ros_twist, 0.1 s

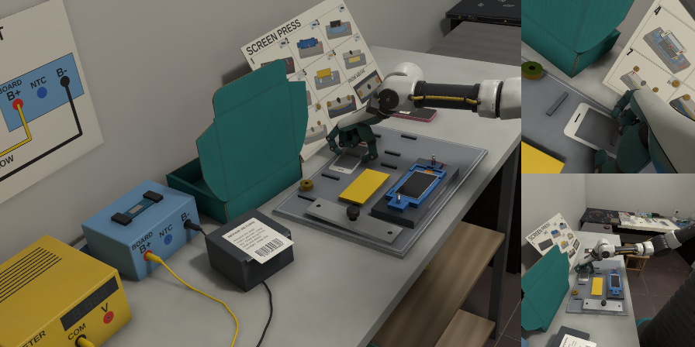R 535 -458 14, 6 15 -99, 95 -31 2, 34, tips 16 13 110, 16 80 110, 7 43 70, -10 40 62, -21 39 56. Base. Camera 280 760 771, 31 -79 -53, -95 -29 -12

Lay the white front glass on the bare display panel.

twist: {linear: {x: -0.002, y: 0.000, z: 0.005}, angular: {x: 0.00, y: 0.00, z: 0.00}}
gripper: {position: 0.019}
thumb: {thumb_x: 0.000, thumb_y: 0.000, thumb_z: 0.000}
index: {index_x: 0.000, index_y: 0.000, index_z: 0.000}
middle: {middle_x: 0.000, middle_y: 0.005, middle_z: -0.013}
ring: {ring_x: 0.000, ring_y: 0.005, ring_z: -0.011}
little: {little_x: 0.000, little_y: 0.000, little_z: 0.000}
cmd_vel: {linear: {x: 0.000, y: 0.000}, angular: {z: 0.00}}
